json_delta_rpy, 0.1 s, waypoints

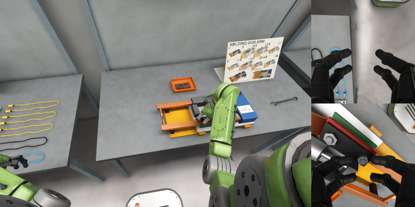R 479 -336 104, 13 11 -99, -66 76 0, 26, tips 19 -21 131, 18 21 131, -18 20 130, -18 -20 131. L 304 532 165, 0 0 -100, -100 -1 0, 45, tips 19 31 146, 18 -31 146, -18 -31 147, -18 31 146. Base. Head -9 54. Camera 105 -11 826, 57 -9 -81, -15 -99 0

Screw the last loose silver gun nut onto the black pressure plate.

{"right": {"position": {"x": -8.2, "y": 5.1, "z": 0.2}, "rotation": {"roll": 0.0, "pitch": 0.2, "yaw": 30.6}, "thumb": {"thumb_x": 0.0, "thumb_y": 0.0, "thumb_z": -1.0}, "index": {"index_x": 0.0, "index_y": 0.3, "index_z": 0.1}, "middle": {"middle_x": 0.0, "middle_y": -0.5, "middle_z": -0.6}, "ring": {"ring_x": 0.0, "ring_y": -0.1, "ring_z": 0.1}}, "left": {"position": {"x": -0.3, "y": 0.8, "z": -0.3}, "rotation": {"roll": 0.1, "pitch": 0.0, "yaw": 0.1}, "index": {"index_x": 0.0, "index_y": -0.9, "index_z": -0.1}, "middle": {"middle_x": 0.0, "middle_y": -0.7, "middle_z": -0.1}, "ring": {"ring_x": 0.0, "ring_y": 0.1, "ring_z": -0.1}}, "base": {"forward": -0.4, "left": 0.5, "turn_left": 0.0}, "head": {"pan": 0.3, "tilt": 0.0}}
